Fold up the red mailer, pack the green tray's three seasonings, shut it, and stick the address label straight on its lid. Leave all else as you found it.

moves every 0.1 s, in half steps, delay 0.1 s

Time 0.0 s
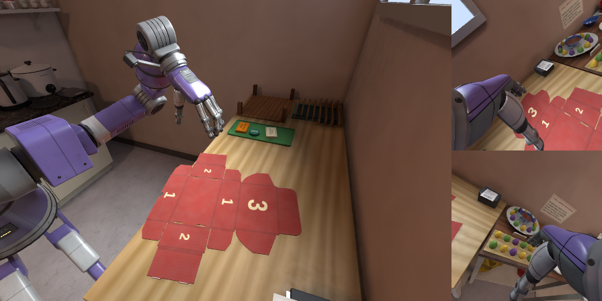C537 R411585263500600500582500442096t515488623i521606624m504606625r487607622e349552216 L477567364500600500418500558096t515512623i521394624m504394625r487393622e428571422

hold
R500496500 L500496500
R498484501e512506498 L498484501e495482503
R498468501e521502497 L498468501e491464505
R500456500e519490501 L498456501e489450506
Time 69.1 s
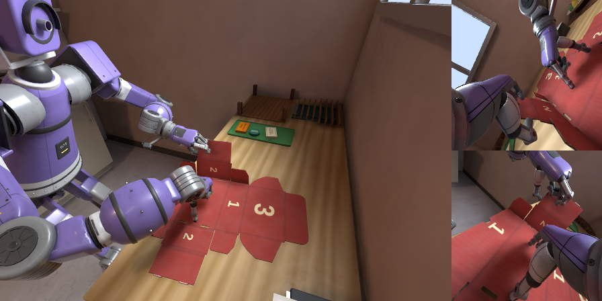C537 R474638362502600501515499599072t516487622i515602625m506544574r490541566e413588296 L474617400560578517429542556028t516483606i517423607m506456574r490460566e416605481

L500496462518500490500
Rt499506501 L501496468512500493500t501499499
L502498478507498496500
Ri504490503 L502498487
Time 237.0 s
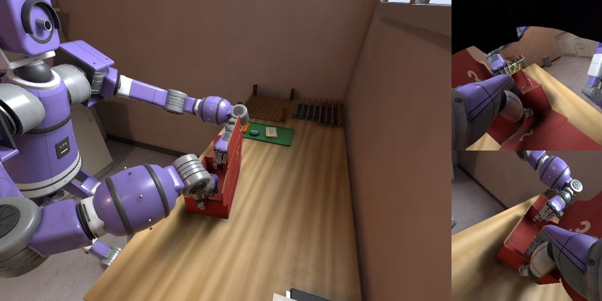C537 R479628355499600495521505598011t515530624i515567625m506544570r490541562e417574292 L486633403477594474532532589000t517458623i516447625m506455562r490457556e441590459

R501502493522500495500t501511497i501489497
R502502492527500495500t501512497i501489497m500500499r500500499
R502504492528498496500t501512497i502488497r500500499
R502502495529500495500t501512497i502487497m500500499
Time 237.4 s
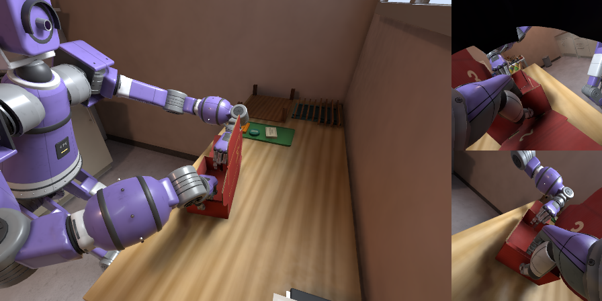C537 R478628354502600508521492597006t515533623i515564624m506543569r490541561e413577289 L486633403477594474532532589000t517458623i516447625m506455562r490457556e441591459

R502502495528500494500t501512496i502486496r500500499
R503502496530500493500t502514495i502485495m500501499
R503502496529500495500t502515495i502483494m500501499r500501499e481526494
R504502498519500497500t502516495i503482494r500501499
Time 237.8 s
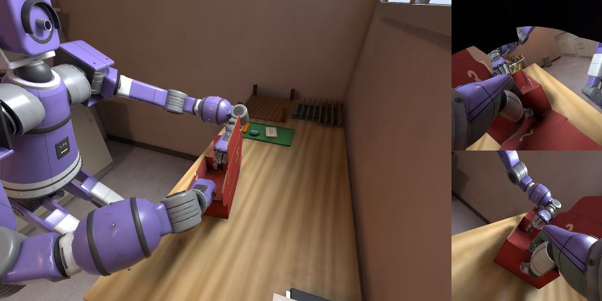C537 R478628353506596529519470594003t515536623i515563625m506544568r490541560e407584287 L486633403477594474532532589000t517458623i516447625m506455562r490457556e441590459

Ri503481493m500500499
Rt503517494i504480493r500500499
Rt503518493i504479492m500500499
Rt503519493i504478491r500500499
Rt503520492i503477490m500500499
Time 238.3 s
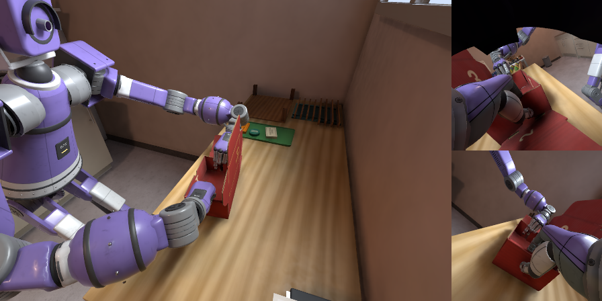C537 R478628353508593536519463591002t516536623i517562625m506544566r490542559e406586287 L486633403477594475532532589000t517458623i516447625m506455562r490457556e441591459

R502502504496500502500t502516494i502482493
R503498510474500507500t500505498i500494498
R504496516452498512500t499499500i499501500m500500501
R506500519445498512500t500499500
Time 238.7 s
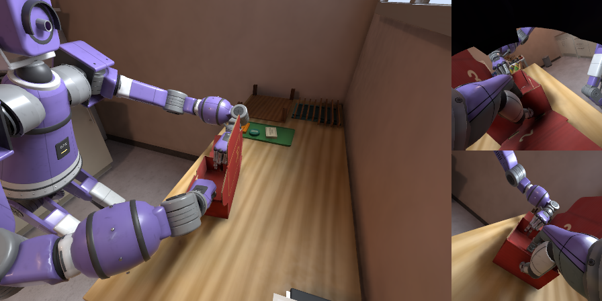C537 R478628354505597524520475595004t516535623i517562625m506544565r490542558e408583287 L486633403477594475532532589000t517458623i516447625m506455562r490457555e441591459

R507506517448500510500t500503500i499498499m500500509r500498508
R507508508469502506500t501517495i501484495m500500506r500499505
Rt503530488i504473489m500500501r500500501
Rt504535484i505472487r500500497
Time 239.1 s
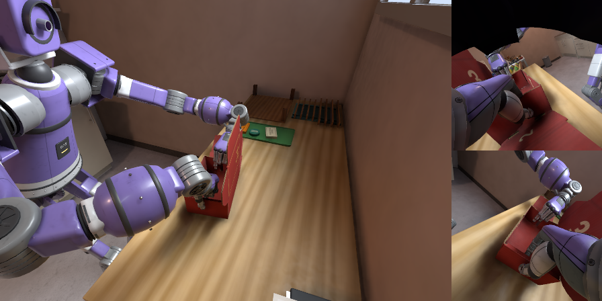C537 R479628355499600495521505598006t516532624i516561624m506544572r490541564e417574292 L486633403477594475532532589000t517458623i516447625m506455562r490457555e441591459

Rm500500497r500500497
Ri505474488m500500497r500500497
Rm500500497
R503504496511500499500t503533485m500500497r500501497
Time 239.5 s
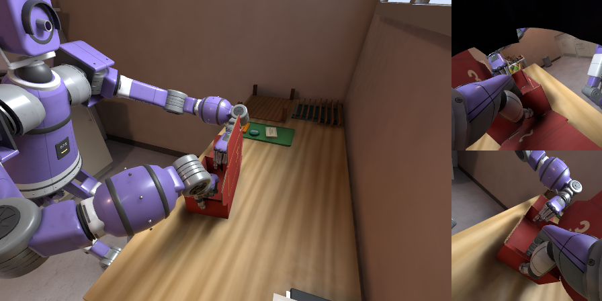C537 R479628355499600495521505598005t516533624i516560624m507544568r490541559e417574292 L486633403477594475532532589000t517458623i516447625m506455562r490457555e441591459

R502504492522500495500e478514480
R502504492527500495500m500500497r500501498
R502502492527500495500
R501502493527500495500i505472487m500501498r500501499
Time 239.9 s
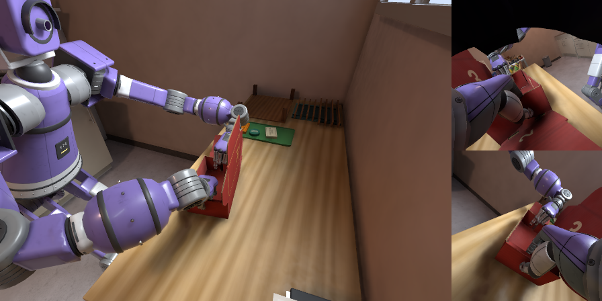C537 R479628354502599510520489597003t516535623i516561625m507544564r490542557e413577289 L486633403477594475532532589000t517458623i516447625m506455562r490457555e441590459

R502502495528500494500
R503502496531500494500t504528487i506470486
R503502496529500495500
R503502501520500496500
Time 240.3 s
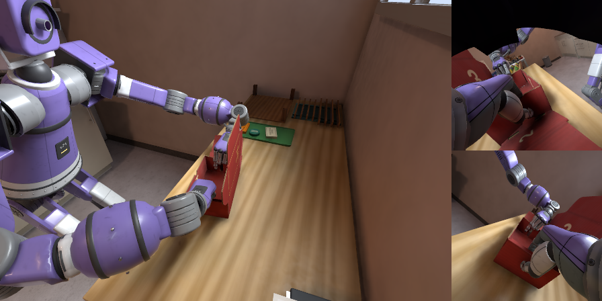C537 R478628353507595531520468593000t515538622i516560625m507545563r490543556e408583287 L486633403477594475532532589000t517458623i516447625m506455562r490457556e441591459

R504502503
hold
hold
R504504507486500503500t503522490i505477488
